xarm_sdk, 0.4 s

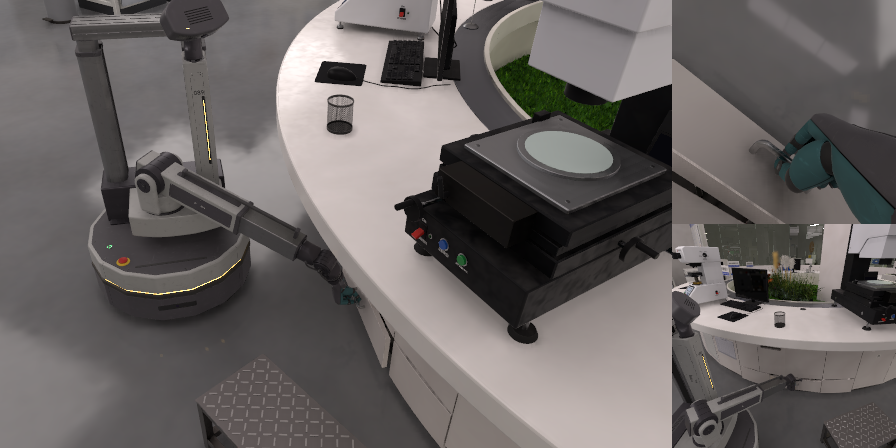R 466 651 151, 0 89 -47, 0 -47 -89, 0, tips 17 48 119, 16 59 122, 6 37 82, -8 28 65, -17 31 57. Camera 1891 138 1632, -77 22 -60, 25 97 4
arm.set_servo_cartesian([465.8, 651.5, 151.2, -117.7, 0.0, 0.1])
arm.set_gripper_position(0)
arm.move_thumb(17.1, 47.9, 119.1)
arm.move_index(16.2, 58.9, 121.5)
arm.move_middle(6.2, 36.8, 82.3)
arm.move_ring(-7.6, 27.9, 64.6)
arm.move_little(-16.9, 31.2, 56.7)

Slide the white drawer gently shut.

arm.set_servo_cartesian([465.9, 660.0, 152.4, -117.8, 0.0, 0.1])
arm.move_thumb(19.1, 68.7, 107.4)
arm.move_index(20.3, 35.6, 112.5)
arm.move_middle(6.1, 35.8, 77.1)
arm.move_ring(-8.2, 28.5, 63.1)
arm.move_little(-16.3, 31.1, 57.8)
